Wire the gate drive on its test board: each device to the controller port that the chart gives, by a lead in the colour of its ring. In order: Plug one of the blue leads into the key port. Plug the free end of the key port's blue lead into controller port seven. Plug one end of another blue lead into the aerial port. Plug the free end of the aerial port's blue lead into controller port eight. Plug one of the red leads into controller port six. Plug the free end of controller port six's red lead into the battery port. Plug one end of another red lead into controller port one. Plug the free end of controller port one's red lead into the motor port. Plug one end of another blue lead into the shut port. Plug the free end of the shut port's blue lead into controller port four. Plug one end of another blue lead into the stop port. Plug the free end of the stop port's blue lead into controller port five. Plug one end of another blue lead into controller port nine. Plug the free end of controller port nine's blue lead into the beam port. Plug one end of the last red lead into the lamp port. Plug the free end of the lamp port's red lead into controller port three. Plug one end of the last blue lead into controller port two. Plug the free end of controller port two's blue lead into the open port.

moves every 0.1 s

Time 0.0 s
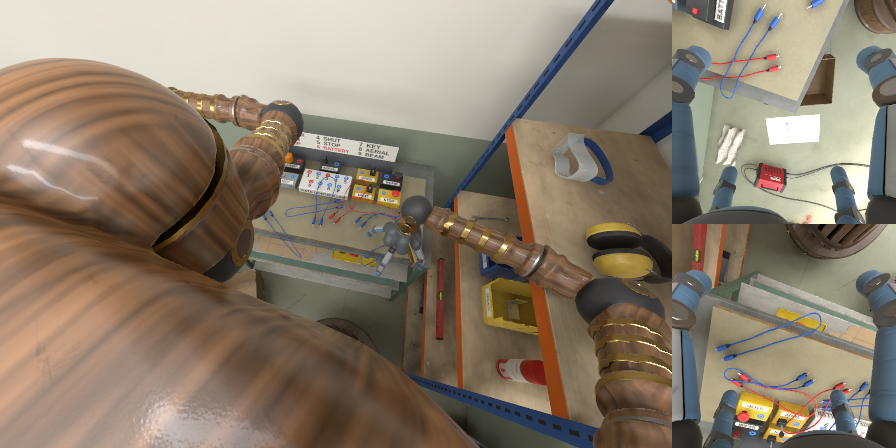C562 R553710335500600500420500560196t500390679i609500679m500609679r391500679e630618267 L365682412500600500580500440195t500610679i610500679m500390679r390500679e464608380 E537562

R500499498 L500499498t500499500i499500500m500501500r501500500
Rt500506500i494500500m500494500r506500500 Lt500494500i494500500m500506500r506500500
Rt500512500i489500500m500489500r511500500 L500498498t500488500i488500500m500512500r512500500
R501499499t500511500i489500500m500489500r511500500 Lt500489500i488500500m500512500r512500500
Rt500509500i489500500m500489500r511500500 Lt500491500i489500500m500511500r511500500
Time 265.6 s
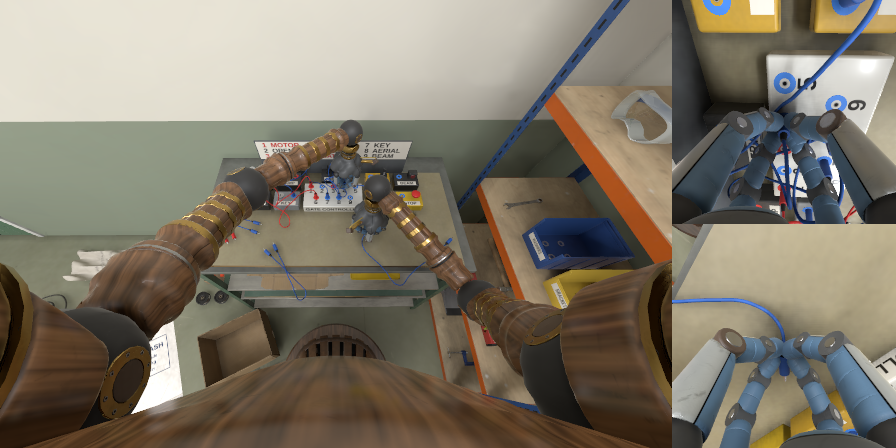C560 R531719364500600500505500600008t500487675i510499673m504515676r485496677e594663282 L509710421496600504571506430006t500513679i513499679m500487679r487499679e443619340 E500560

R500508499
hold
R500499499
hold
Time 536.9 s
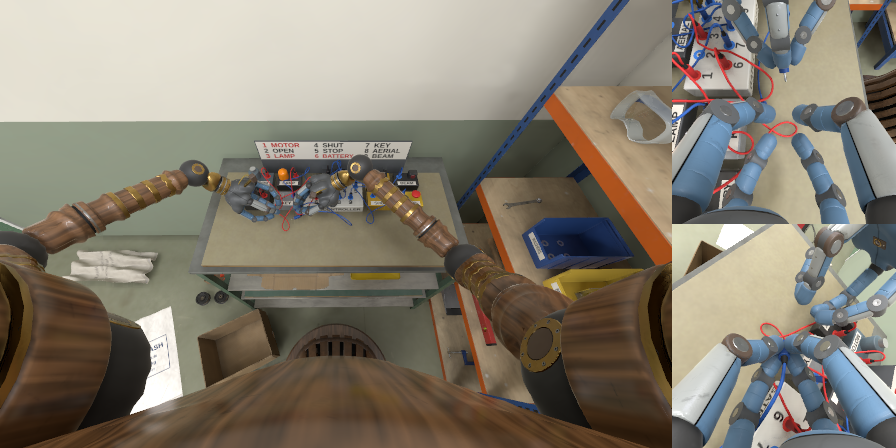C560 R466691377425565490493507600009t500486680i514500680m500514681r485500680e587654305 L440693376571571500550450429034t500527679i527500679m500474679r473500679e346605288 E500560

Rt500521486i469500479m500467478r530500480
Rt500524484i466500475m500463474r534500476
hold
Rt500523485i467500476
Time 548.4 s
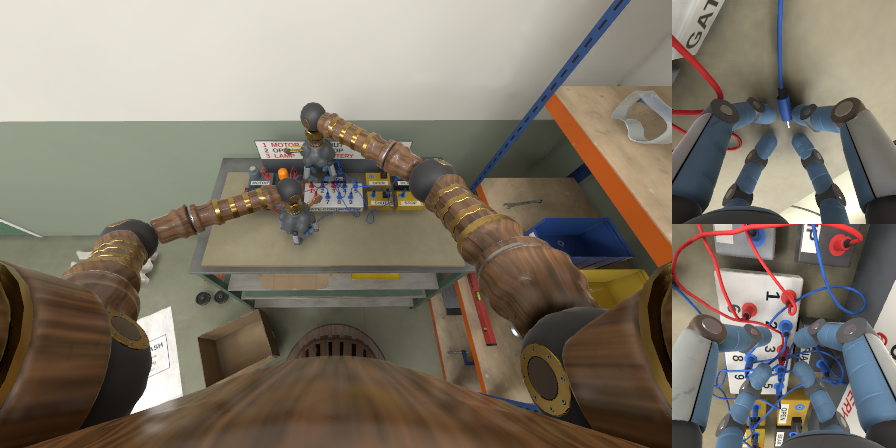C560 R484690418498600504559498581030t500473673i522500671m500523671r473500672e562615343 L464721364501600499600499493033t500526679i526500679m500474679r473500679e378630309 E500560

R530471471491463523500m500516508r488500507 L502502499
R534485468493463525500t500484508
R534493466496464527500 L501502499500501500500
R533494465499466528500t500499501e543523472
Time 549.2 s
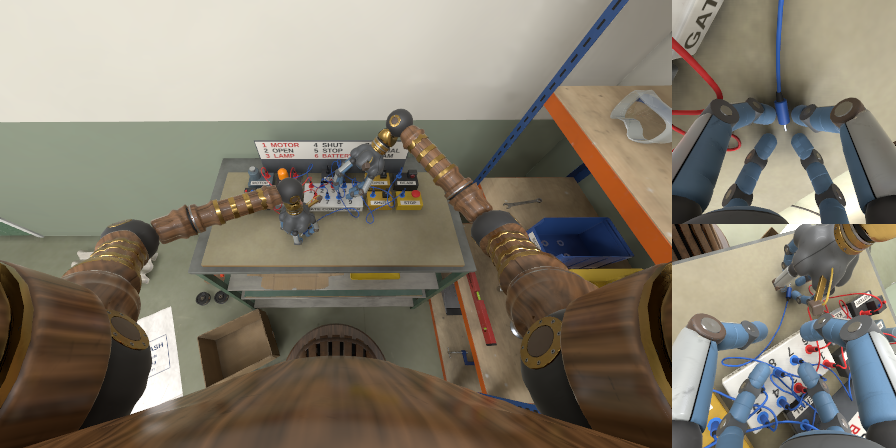C560 R509677388441575470459504591058t500461679i538500679m500539679r461500679e601636318 L463721364500600499600500494033t500526679i526500678m500474679r474500679e377630310 E500560

R512497485501493508500 Lt500503501
R504499493 Li502501501r499500500
R501500498
hold
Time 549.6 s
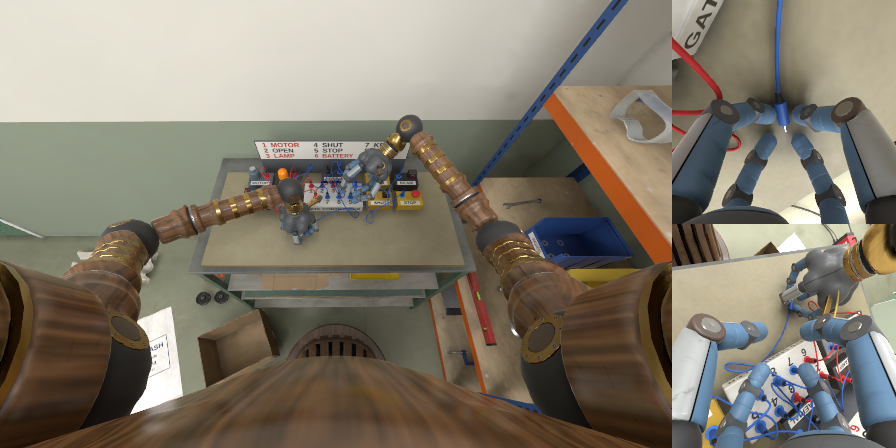C560 R512677384437571467453499588058t500461679i538500679m500539679r461500679e604639315 L463721365500600499600500494033t500526679i526500679m500474679r473500679e377630310 E500560

hold
hold
hold
R501500500 Lt500503501
Li503501501
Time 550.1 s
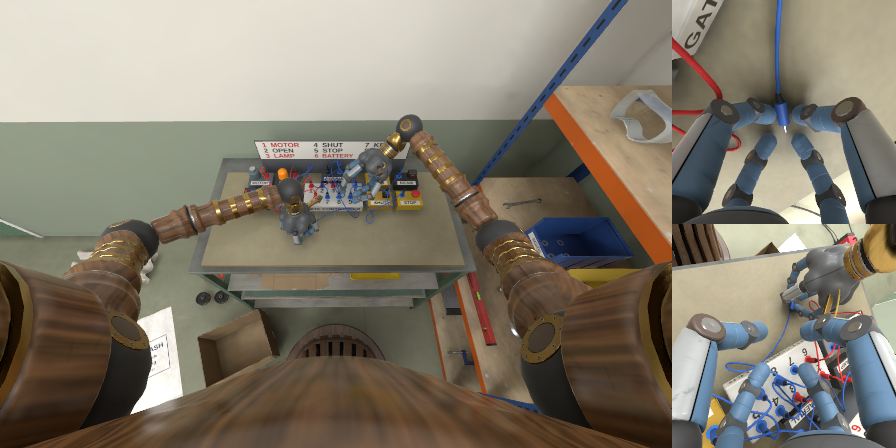C560 R513677385438571467453500588058t500461679i538500679m500539679r461500679e604638315 L463721364500600499600500494033t500527678i526500678m500474679r473500679e377630310 E500560

R500499499
hold
Li503500502
Lt500503502
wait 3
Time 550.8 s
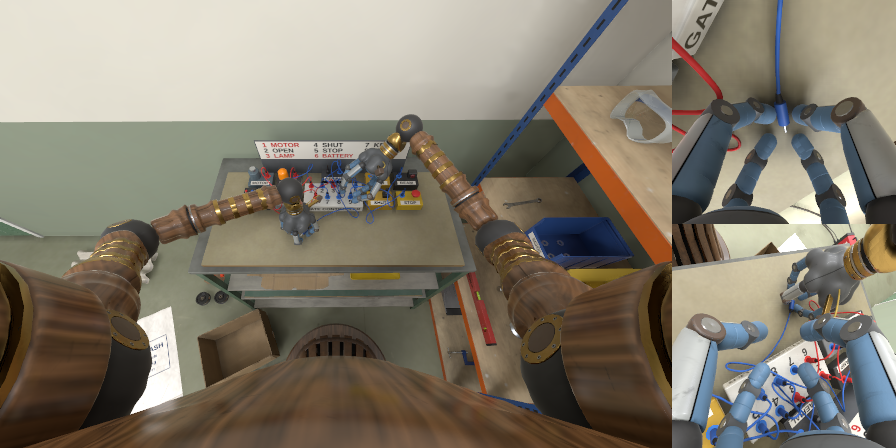C560 R512677384438571467453500588058t500461679i538500679m500539679r461500679e604638315 L463721365500600499600500494034t500527679i526500679m500474679r473500679e377630310 E500560

L500502499
Li504500501
hold
hold
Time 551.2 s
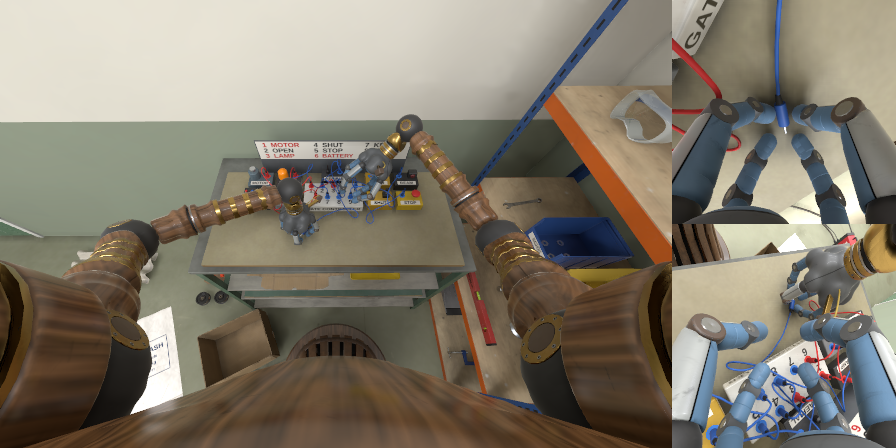C560 R512677384438571467453500588058t500461679i538500679m500539679r461500679e604638315 L463721365500600499600500494034t500527679i527500679m500474679r473500679e377630310 E500560

hold
hold
Li503500502
hold
hold
hold
Lt500502501i502500501
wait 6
Li502499501
hold
hold
hold
Li501499501
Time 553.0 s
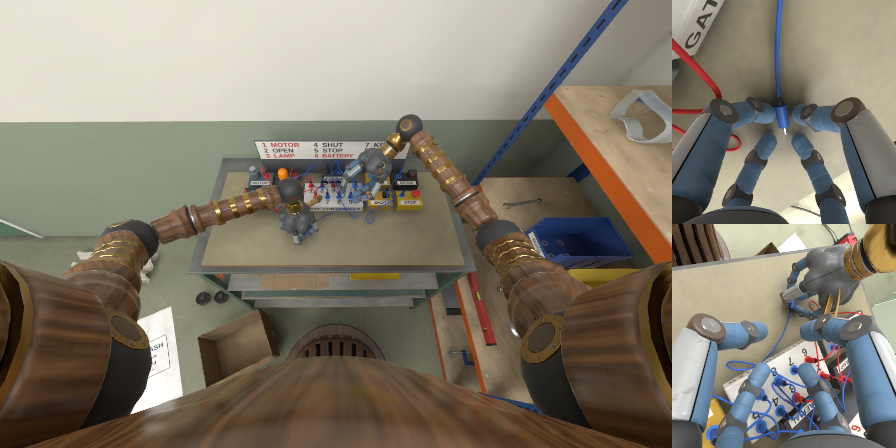C560 R512677384438571467453500588058t500461679i538500679m500539679r461500679e603638315 L463721365500600500600500494034t500527679i527500679m500474679r473500679e377630310 E500560

hold
hold
hold
hold
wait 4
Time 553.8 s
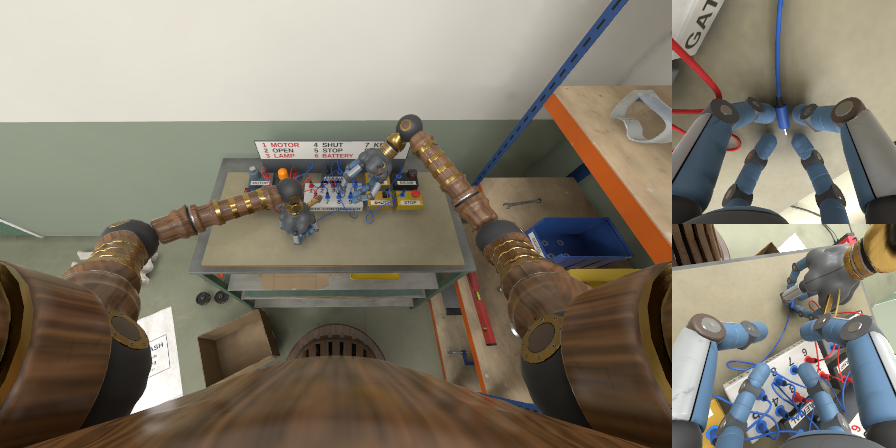C560 R512677384438571467453500588058t500461679i538500679m500539679r461500679e603638315 L463721365500600500600500494034t500527679i527500679m500474679r473500679e377630310 E500560

hold
Lt500502500
hold
Li501499501
hold
Lt500500501
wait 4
Lt500499500
Lt500499500
Li501500500
hold
Lt500501500
hold
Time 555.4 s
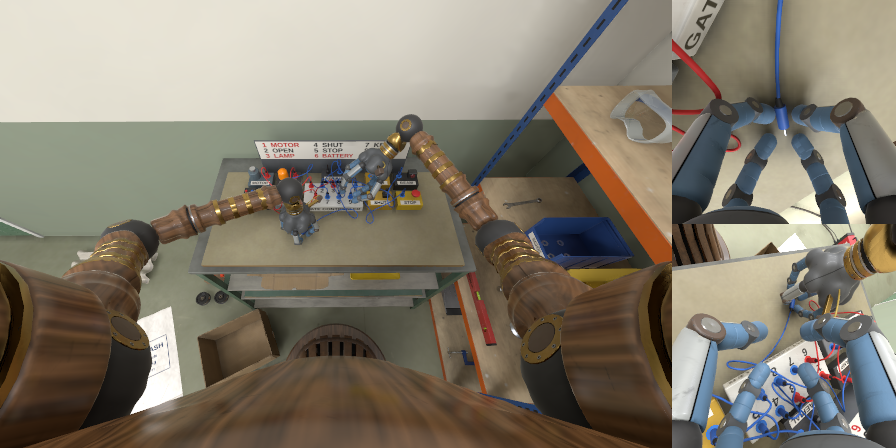C560 R512677384438571467453500588058t500461679i538500679m500539679r461500679e603638315 L463721365500600500600500494033t500526679i527499679m500474679r473500679e377630309 E500560

L498501498500496501500
L498501496500490501500
L498501496500489500500
L498501497
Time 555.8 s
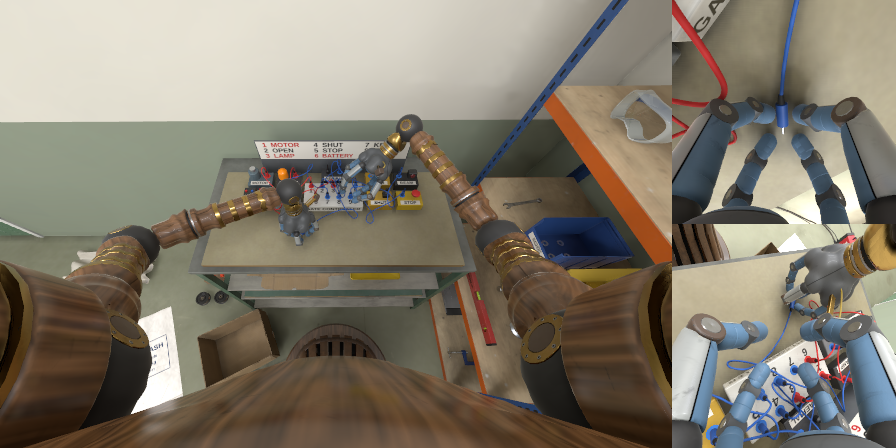C560 R512677384438571467453500588058t500461679i538500679m500539679r461500679e603638315 L463721364501600500600499506034t500527679i527500679m500474679r473500679e377632307 E500560

L499502498i500500501
hold
hold
hold
hold
